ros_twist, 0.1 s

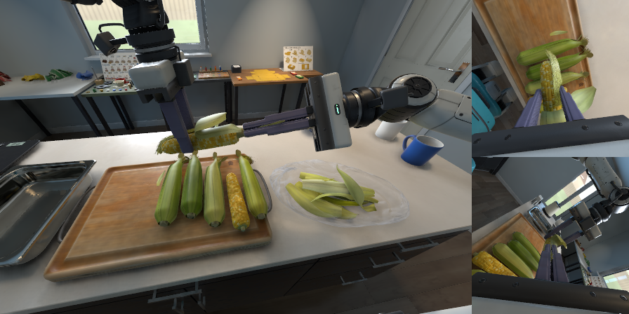R 424 -104 276, 24 94 -26, 70 1 71, 2. L 476 23 232, -3 -11 -99, 97 -23 0, 41. Base. Head -12 41. Camera 153 -17 451, 74 -16 -66, -21 -98 0

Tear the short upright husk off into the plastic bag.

right_twist: {linear: {x: -0.006, y: -0.046, z: 0.001}, angular: {x: 0.00, y: 0.00, z: 0.00}}
right_gripper: {position: 0.000}
left_twist: {linear: {x: 0.000, y: 0.000, z: 0.000}, angular: {x: 0.00, y: 0.00, z: 0.00}}
left_gripper: {position: 0.031}
cmd_vel: {linear: {x: 0.000, y: 0.000}, angular: {z: 0.00}}
head: {pan: 0.00, tilt: 0.00}
